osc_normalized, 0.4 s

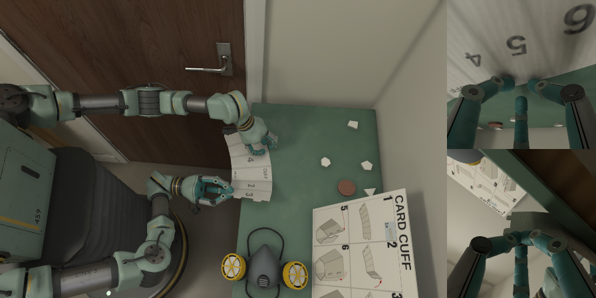R 558 22 44, 95 -28 11, 30 94 -16, 0, tips 0 -6 145, 5 2 145, -7 3 146. L 695 174 20, 41 -13 -90, -16 96 -21, 21, tips 0 18 146, 16 -9 146, -16 -10 146. Base. Camera 593 -250 927, -4 43 -90, 99 -10 -9

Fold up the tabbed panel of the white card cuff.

[0.021, 0.142, 0.096, -0.637, 0.104, 0.001, 0.43, 0.000, 0.000, 0.000, 0.000, 0.000, 0.000, 0.000, 0.000, 0.000, 0.000, 0.000, 0.000, 0.000, 0.000, 0.000, 0.66, 0.000, 0.006, -0.003, 0.000, 0.000, 0.000, 0.000, 0.000, 0.000, 0.000, 0.000, 0.000]
